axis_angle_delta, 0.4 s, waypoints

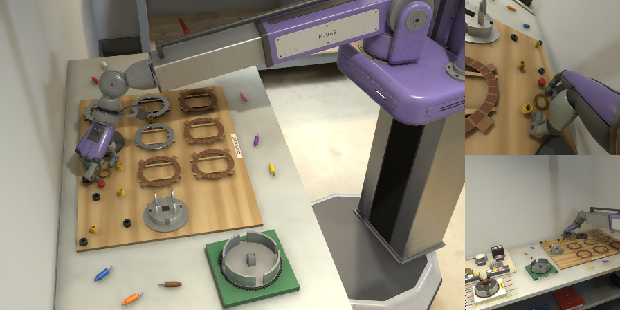R 823 -84 867, 0 1 -100, 79 61 0, 24, tips 16 18 106, 16 78 105, 6 36 87, -9 31 78, -18 32 71. Base. Camera 977 974 1847, -32 -67 -67, -90 43 0

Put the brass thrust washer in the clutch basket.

position: 0.1 0.0 0.0; rotation: 0.98 -0.20 -0.01 0.1; gripper: 1.8; thumb: 0.0 0.4 -0.2; index: 0.0 -0.5 0.0; middle: -0.1 0.1 0.0; ring: 0.0 0.0 0.0; little: 0.0 0.0 0.0
base: -0.1 0.1 0.0
